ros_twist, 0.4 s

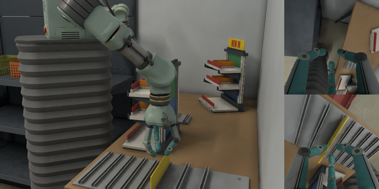R 212 -592 868, 1 -1 -100, -76 65 -2, 29, tips 0 -22 146, 20 11 147, -19 11 147. L 404 317 1057, 19 0 -98, 98 3 19, 36, tips 0 26 147, 23 -13 146, -23 -13 146. Base. Camera -117 -1344 1260, 33 91 -25, 94 -34 0

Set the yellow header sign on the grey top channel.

right_twist: {linear: {x: 0.003, y: 0.001, z: -0.074}, angular: {x: 0.00, y: 0.00, z: 0.00}}
right_gripper: {position: 0.015}
right_thumb: {thumb_x: 0.000, thumb_y: 0.013, thumb_z: 0.000}
right_index: {index_x: -0.013, index_y: -0.008, index_z: 0.000}
right_middle: {middle_x: 0.015, middle_y: -0.008, middle_z: 0.000}
left_twist: {linear: {x: 0.001, y: 0.000, z: 0.000}, angular: {x: 0.00, y: 0.00, z: 0.00}}
left_gripper: {position: 0.037}
left_thumb: {thumb_x: 0.000, thumb_y: 0.000, thumb_z: 0.000}
left_index: {index_x: 0.000, index_y: 0.000, index_z: 0.000}
left_middle: {middle_x: 0.000, middle_y: 0.000, middle_z: 0.000}
cmd_vel: {linear: {x: 0.000, y: 0.000}, angular: {z: 0.000}}
